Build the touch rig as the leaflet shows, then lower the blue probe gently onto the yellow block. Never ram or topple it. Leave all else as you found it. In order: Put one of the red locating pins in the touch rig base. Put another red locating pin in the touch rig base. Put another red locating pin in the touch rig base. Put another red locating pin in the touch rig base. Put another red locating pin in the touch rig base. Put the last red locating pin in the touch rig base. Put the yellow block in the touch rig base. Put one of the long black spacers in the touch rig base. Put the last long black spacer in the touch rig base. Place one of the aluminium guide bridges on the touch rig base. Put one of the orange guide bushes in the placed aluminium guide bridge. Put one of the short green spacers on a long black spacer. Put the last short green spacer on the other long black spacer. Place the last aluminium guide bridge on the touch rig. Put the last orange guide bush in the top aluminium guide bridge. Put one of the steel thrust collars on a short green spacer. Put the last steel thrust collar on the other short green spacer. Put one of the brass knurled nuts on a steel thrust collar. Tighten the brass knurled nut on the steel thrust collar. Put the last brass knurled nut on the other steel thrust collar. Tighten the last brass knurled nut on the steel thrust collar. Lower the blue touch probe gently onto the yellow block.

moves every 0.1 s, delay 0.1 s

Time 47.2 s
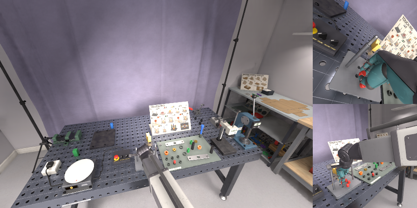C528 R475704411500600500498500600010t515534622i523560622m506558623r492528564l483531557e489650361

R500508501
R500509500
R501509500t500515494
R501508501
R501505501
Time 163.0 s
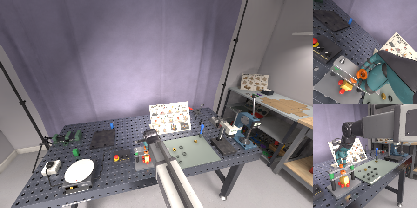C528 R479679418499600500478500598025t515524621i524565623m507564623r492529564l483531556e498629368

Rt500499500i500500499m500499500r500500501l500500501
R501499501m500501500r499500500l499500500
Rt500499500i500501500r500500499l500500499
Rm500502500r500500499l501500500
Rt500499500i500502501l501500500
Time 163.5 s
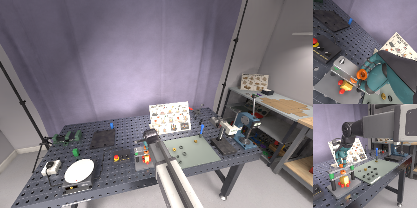C528 R479679418499600500478500598029t515522622i524566622m507565623r492528564l482531556e498629368

Rt500495500i500505501m500505500r500500501l501500501
Ri500507500m500508500r500501505l500500506
Rt500497500m500508500r500501505l500501510
R501498500t500500501i500504500r500501504l500500507
R501493500t500502500r499502507l500500506
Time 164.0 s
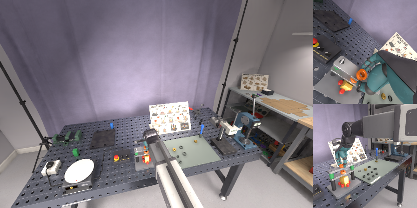C528 R479679418499600500478500598040t515518622i524573623m507573623r492529569l483531561e498629368

R501489501r499502507l500500505
R501492501
hold
R501499501r500500501l500501502
Rl500501502
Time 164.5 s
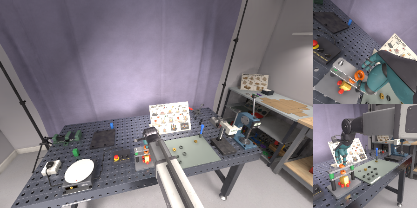C528 R479675418499600500478500598040t515520622i524575623m507575623r491531577l482531568e498626368

hold
Rt500497501i499505500m499497499
Rt500488502i497514499m498486494
Rt500481501i496523497m499472482
Rt500475500i495523496m500469473l500501501
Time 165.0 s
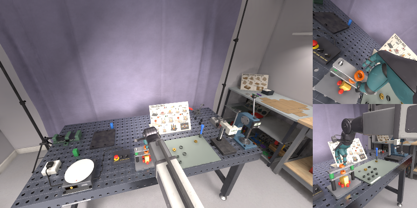C528 R479675418499600500478500598047t515513623i522584623m505567620r491531578l482532569e498626368

Rt500480498i496516496m499477474
hold
Ri496502499m501495490
Rt500499500m501497494
R502500501t500503500i498499500
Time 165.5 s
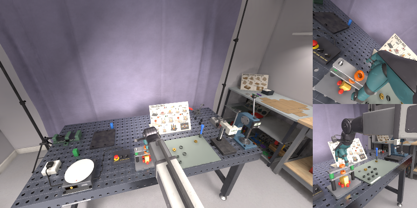C528 R479675418499600500478500598065t515490622i516603619m506537589r491531578l482532570e498626368

R509499502t500506500i500496501
R517497503t500509500i500493502m500500499
R525496505t500510500i500491503
R530497506501500500500t500510498i500491502
R532500506t500511491i500491497
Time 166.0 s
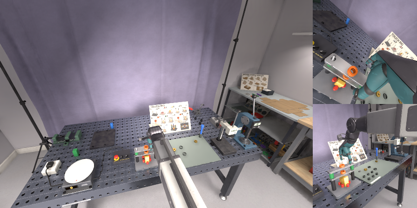C528 R488674419499600500478499598050t515500622i515595621m506536587r491531578l482532570e503625369

R532503507t500511488i500490491
R530507509501501500500t500509488i500490486
R527512510t501509491i501490486
R524517511t502509494i502490492
R521521513501501500500t501505497i501496496
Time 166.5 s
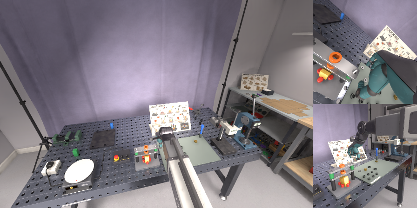C528 R504678423499600502479498598026t516516607i516579607m506536587r491531578l482532570e517628371

R518523514t501504498i501497499
R516524514501500500500t500502499
R515524514501500500500t500503499i500496499m500500499r500500499
R514525515501501500500t500501499i500499500m500500501r500500499
R513524516502501500500t500501500i500499500m500500501
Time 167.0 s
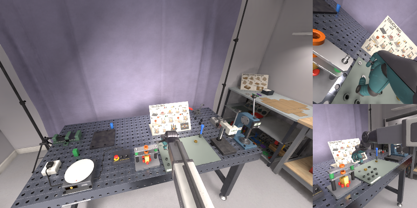C528 R513691431499600503480496598018t517522605i517574605m506536586r491531578l482532570e524639377

R513525516t500505499i500495499m500499498r500499498l501500499
R513524515t500501500i500499500m500500499r500499500l500500501
R513525516t500504499i500496499m500500498r500500498l501500500
R513525516t500498500i500501501m500501501r500500501l500500502
R512523516
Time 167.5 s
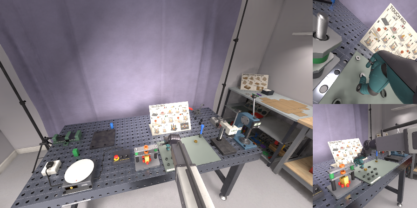C528 R520705440499600505480495598013t517526604i517571604m506536585r491531577l482532570e530651385

R510520514l500500501
R508515511m500500501
R505508506
hold
hold
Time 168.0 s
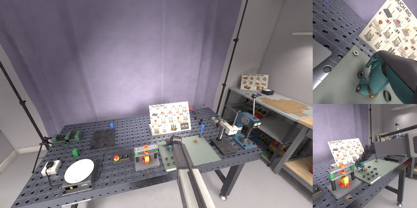C528 R524713445499600505480495598016t517523604i517572605m506536587r491531579l482532570e534659392

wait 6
R500500500
hold
hold
hold
R500506500
R500511499
R500511500
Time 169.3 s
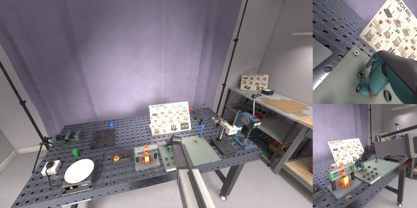C528 R523714445499600505480495598016t517523604i517572605m506536587r491531579l482532570e534660392

R500508500
R500505500
hold
hold
Rt501503500i500496500
Rt501505500i501495499
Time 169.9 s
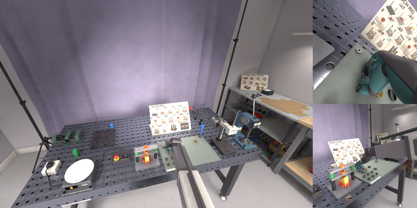C528 R523717445499600505480495598016t517524604i517572605m506536587r491531579l482532570e533663391

hold
Ri501495499
Ri500496500
Rt500502500i500496500
Rt500503501i500496500
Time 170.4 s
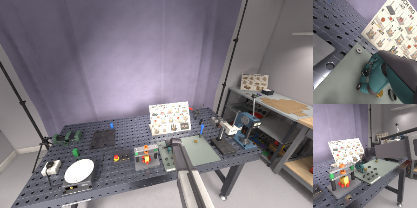C528 R523717445499600505480495598008t517528604i518565605m506536587r491531579l482532570e533663391

Rt500504500i500501500
Rt500501499i500498499r500500499
R501502501t501503498i501495497m500499497r500499497l501500497
Rt501505498i501492497m500498496r500499496l502499496
Ri501493497m500498496r500499496
Rt500506498m500498496r500499496l502500496
Ri501493497m500498496r500499496l502499496
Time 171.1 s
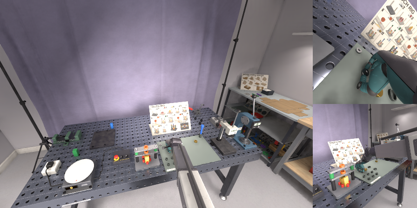C528 R523717445499600505480495598005t518529604i518564604m506535583r491530576l483531567e533663391

Rm500499496r500499496
Rm500499496r500499496l501499496
Rm500499496r500499496
R500500501m500499496r500499496l500500497
R500496501m500499496r500499496l500500498
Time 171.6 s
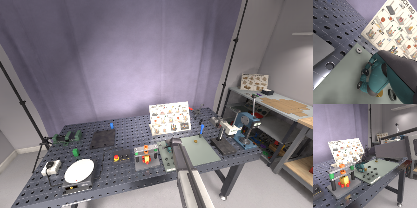C528 R523717445499600505480495598004t518530604i518564604m507533577r492529571l484530561e533663392

R500491501m500499496r500499496
R499487500m500500496r500500496l500501498
R496483498
R493478495
R490472492m500501498r500501498
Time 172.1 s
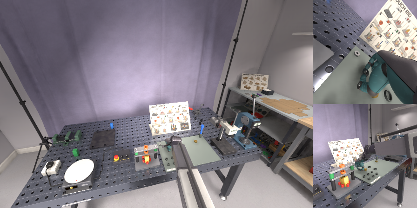C528 R522712444499600505480495598003t518530604i518564604m507532572r492528566l483531557e533658391

R486464489500499501500
R482460485500498501500
R480458483500497500500i501494498r500501497
R479458481
R477460478499499500500
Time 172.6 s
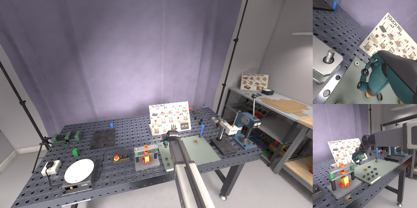C528 R514692437499600506478494597003t518530604i518564604m507533570r492529565l483531557e526642383

R476465477499499500500
R474472476
R477483479
R481494484
R489500491
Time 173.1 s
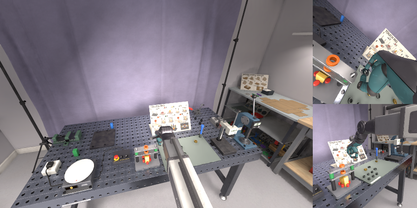C528 R499675423499600505477495597003t518530604i518564605m507533570r492529564l483531556e514627370

R496501497
hold
hold
hold
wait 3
R500502500499500500500
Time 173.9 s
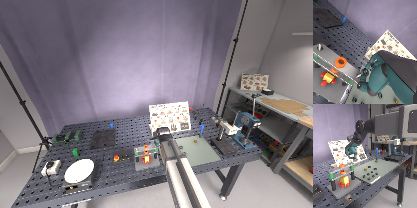C528 R497675422499600505477495597003t518530604i518564605m507533570r492529564l483531556e513627369

R500503499498500499500
R500504500
R500504500499500499500
R500505500
R501506501
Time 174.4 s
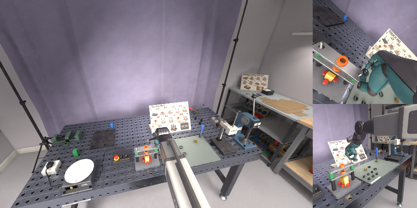C528 R497677421500600503477498597003t518530604i518564605m507533570r492529564l483531556e512628369

R501509501
R501512500
R501512500
R501510501
R501506501
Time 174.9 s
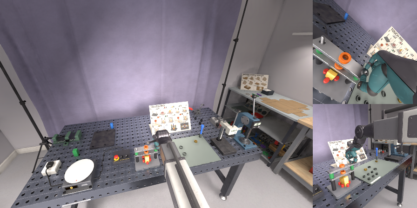C528 R497682421500600503476498597003t518530604i518564605m507533570r492529564l483531556e512632369

hold
hold
Rt500503498i501497499r500500499
Rt500500501i499500500r500500499l500500499
Rt500499500i500501500r499500500l500500499
Rr499500500l500500501
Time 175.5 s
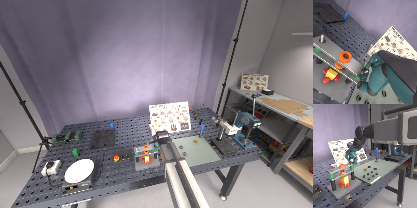C528 R497683421500600503476498597004t518530605i518565605m507533570r492529564l483531556e512633370

Rt500498500i500501500r500500501l500500501
Rt500498500i500501500r501500500
Rt499494501i499506500m500500501r501500500
R500500501t499498500i499504501m500500504r500500503l500500504
R500499501t500496500i499507501m500501507l500499505
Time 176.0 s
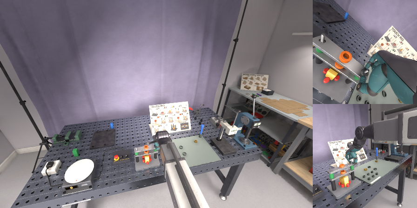C528 R497683421500600503477498597010t517525605i518569605m507533570r493529565l483531556e512633369

R501497501t500498499i500503500m500502510r499500503l500499506
R501491500m500502510r499500503l500501506
R503486502500499500500m500502508r499500503l500501505
R511486510501495501500m500502506r500501503
R519493519502490502500r500501503
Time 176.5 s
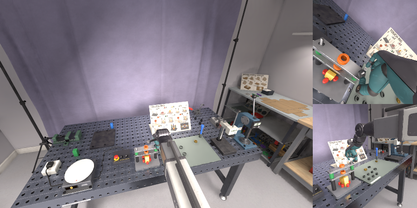C528 R498679422500600503475497597016t517523604i517573605m507535583r492529571l482531564e513630370

R520511528503486502500r500501503l500501502
R516528534504484502500m500501501r500501503l500501502
R512536536505484503500r499501503l500501502
R509540535505484503500r499501503l500501505
R507541534504488503500
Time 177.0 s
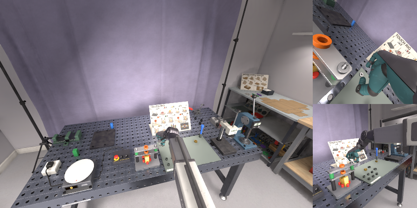C528 R506692440494599510447489584017t517523604i517573605m507537586r491531576l482532568e529643389

R505541533502492502500
R502538530501496501500
R500534527
R499525521
R499516514
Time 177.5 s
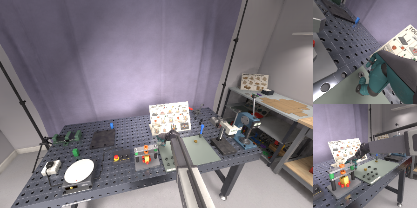C528 R507710455492599511441487580017t517523604i517573605m507537586r491532578l482532570e532658404

R500508507
hold
hold
hold
R500500500
hold
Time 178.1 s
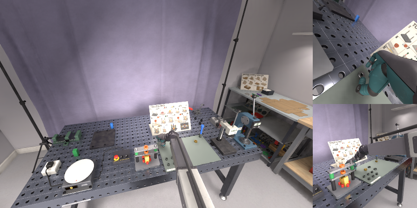C528 R507713457492599511441486580017t517523604i517573605m507537586r491532578l482532570e531662407

hold
hold
R501505500
R501510500
R501511500
R500509501
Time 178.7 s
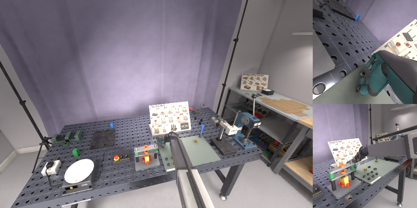C528 R507716457492599511441486580017t517523604i517573605m507537586r491532578l482532570e531665407

hold
R500504501
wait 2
Rt500503500i500497500
Rt500505500i500495500
hold
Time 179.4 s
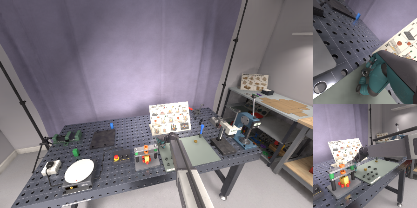C528 R507717457492599511441487580015t517524604i517571605m507537586r491532578l482532570e531666408

Ri500495500
R500503502i501495500
Ri501495499
Rt501504500i501495499
Rt501505501i500501500
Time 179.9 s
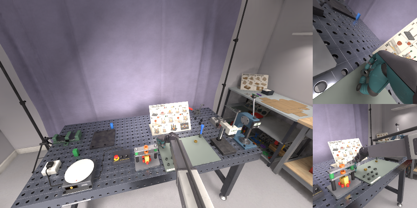C528 R507717457492599511441487580010t517526603i518564605m507537586r491532578l482532570e531666408

hold
Rt500501500i500498499l501500500
Rt500503499i501494498m500499498r500499497l501500499
Rt500505498i501492497m500498496r501499496l502499496
Rt500506498i501493497m500498496
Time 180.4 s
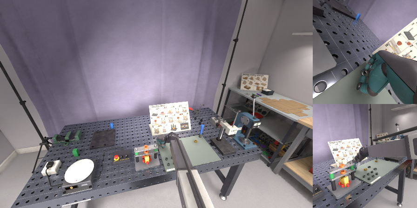C528 R507717457492599511441487580006t518528604i519562604m507536585r491531577l482532569e531666408

Rm500498496r500499496l502499496
Rm500498496r500499496l501499496
Rm500499496r500499496l501499496
Rt500505497i501493497m500499496r500499496l501499496
R499501502m500499496r500499496l501500496
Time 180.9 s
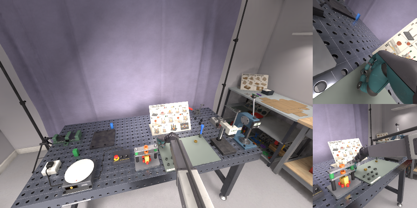C528 R507717457492599511441486580003t518530605i518562604m507534579r492530572l483530563e531666408

R499498502m500499496r500499496
R499493501m500499496r500499496
R498487498m500499496r500499496l500500498
R496482495
R493478493m500500497r500500496l500501499
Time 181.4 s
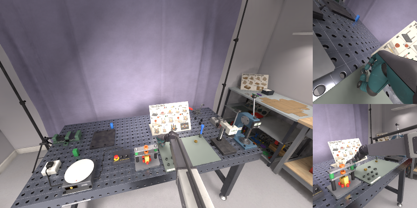C528 R506712456492599511441486580002t519531604i518563605m507532573r492528567l484530558e531663407

R488472490
R482465486
R478460482
R475459479
R472461477
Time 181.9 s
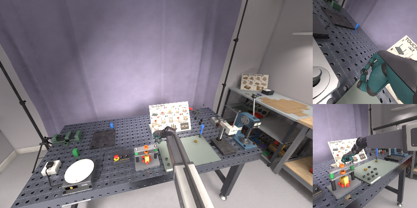C528 R495692447492599511441486580002t519531604i518563605m507532571r492528565l483531557e522644397

R471465476
R468469474
R467472471500501500500
R466476468500502500500t498503498i502491495m500500499r500501498
R465483465500503500500
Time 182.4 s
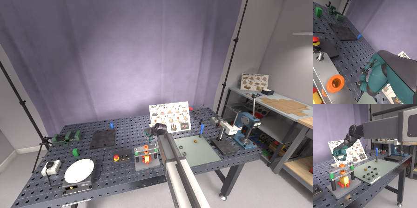C528 R480676434492599512442486580002t519531604i518563605m507532571r492528565l483531557e510632385

R467490465500503501500
R470497464499502501500
R477502469499502500500
R485504478
R492504487
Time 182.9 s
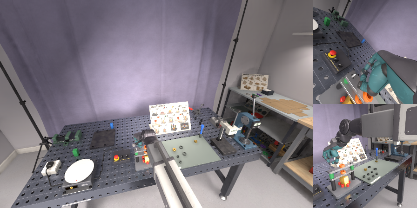C528 R464673415493599512446486583002t518531605i519562605m507532570r492529564l483531557e495628366

hold
R501501500
hold
hold
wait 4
R500502501500500501500
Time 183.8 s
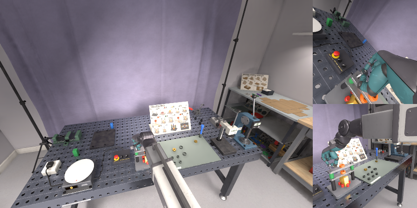C528 R462674413492599512446486583002t518531605i519562605m507532570r492529564l483531557e493629363

R500504501500500502500
R501505502499500502500
R501506502
R501508501
R501510500
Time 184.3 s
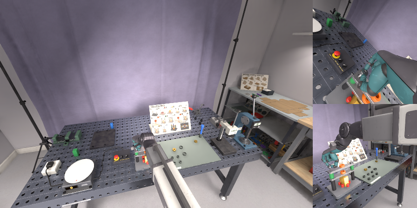C528 R462677413490599511447486583002t518531605i519562605m507532570r492529564l483531557e494631364

R501513500
R501514501t499500499i501493496
R501508501
hold
Rm500500501
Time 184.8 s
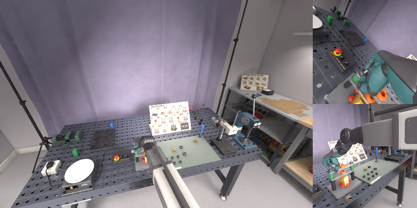C528 R462682413490599511447486583002t517530605i518562604m507532570r492529564l483531557e494636364

Rt500502499i502493496
Rt500503498
Rt500504498i502492495m500500499
Rt500502499i501494497m500500499
Rt500501500i500498499m500500499r500500499
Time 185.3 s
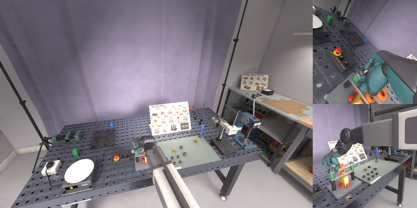C528 R462682413490599511447486583002t517530605i520562604m507532570r492529564l483531557e494636364

R500500501t500499500i499500500m500500501r500500501l500500501
Rm500500501r499500500l499500500
Rt500498500i500501500r500500499l500500499
Rt500498500i500502500r500500499l501500500
Rt500496500i500504501l501500500
Rt500493501i499510501m500501505r500500503l500499504
Rt499495500i498509501m500502509l500500505
